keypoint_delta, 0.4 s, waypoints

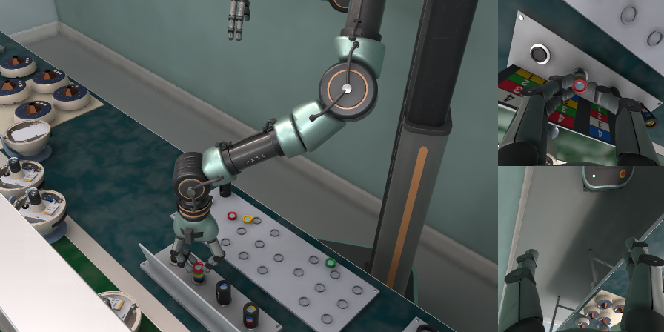R -20 627 1512, 0 100 0, -23 0 -97, 126, tips 0 -75 146, 12 74 147, -12 74 147. L -100 838 756, 0 100 0, 95 0 -30, 16, tips 0 17 145, 12 -16 146, -12 -16 147. Base. Camera 893, 0 61 79, 100 -1 0

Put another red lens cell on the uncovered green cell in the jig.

R500500500500500500500500500 L500501500506500499493500501t500504500i500496500m500496500 B500500500
